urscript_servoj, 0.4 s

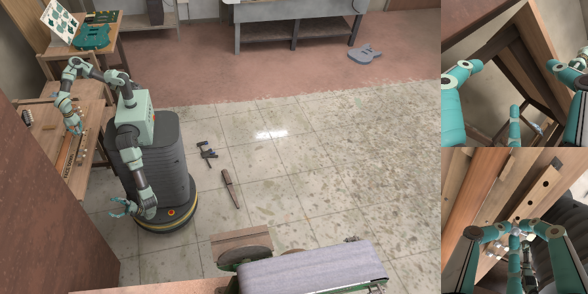R joints 120 15 -104 110 -91 90 56, 396 -13 950, 0 0 -100, -100 -10 0, 15, tips 0 -14 146, 15 8 146, -13 7 146. L joints -15 34 -59 62 -72 -139 26, 225 321 629, 82 -1 57, -57 -6 82, 104, tips 0 60 146, 52 -30 147, -52 -30 147. Torso joints 244. Base. Camera -398 1419 2339, -4 -66 -75, -100 9 -3
servoj([2.0941, 0.2698, -1.8196, 1.9247, -1.5893, 1.5745, 0.9716]) # right
rq_move(229) # right
set_thumb([0.000, -0.014, 0.146]) # right
set_index([0.015, 0.008, 0.146]) # right
set_middle([-0.013, 0.007, 0.146]) # right
servoj([-0.2536, 0.5980, -1.0361, 1.0884, -1.2633, -2.4212, 0.4586]) # left
rq_move(69) # left
set_thumb([0.000, 0.060, 0.146]) # left
set_index([0.052, -0.030, 0.147]) # left
set_middle([-0.052, -0.030, 0.147]) # left
set_torso([0.244])
set_base([0.000, 0.000, 0.0000])

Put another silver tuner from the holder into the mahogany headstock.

servoj([2.1462, 0.5486, -1.9285, 1.9569, -1.6193, 1.6316, 0.4930]) # right
rq_move(255) # right
set_thumb([0.000, -0.003, 0.140]) # right
set_index([-0.002, -0.001, 0.137]) # right
set_middle([0.003, -0.001, 0.137]) # right
servoj([-0.2539, 0.5979, -1.0352, 1.0878, -1.2629, -2.4215, 0.4604]) # left
rq_move(68) # left
set_base([0.000, 0.000, 0.0001])
